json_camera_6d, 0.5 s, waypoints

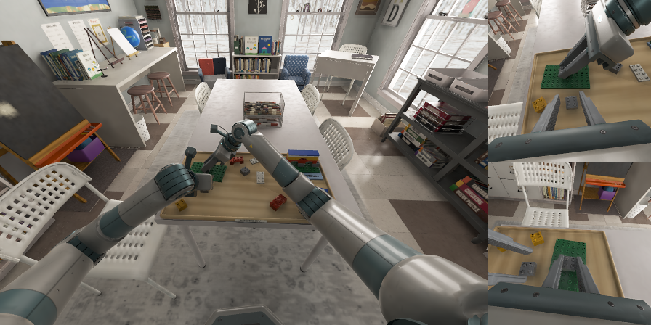R -165 15 754, -64 48 60, 17 -67 72, 30. L -160 75 671, 1 11 99, 100 2 -1, 48. Base. Camera 571, 0 -73 -68
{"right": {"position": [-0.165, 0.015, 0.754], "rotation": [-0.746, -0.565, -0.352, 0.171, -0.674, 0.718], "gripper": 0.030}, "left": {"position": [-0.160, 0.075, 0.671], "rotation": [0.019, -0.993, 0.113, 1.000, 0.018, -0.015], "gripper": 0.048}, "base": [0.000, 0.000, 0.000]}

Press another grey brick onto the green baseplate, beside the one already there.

{"right": {"position": [-0.165, 0.020, 0.758], "rotation": [-0.746, -0.564, -0.354, 0.169, -0.675, 0.718], "gripper": 0.000}, "left": {"position": [-0.159, 0.088, 0.685], "rotation": [0.020, -0.993, 0.113, 1.000, 0.018, -0.015], "gripper": 0.048}, "base": [0.000, 0.000, 0.000]}
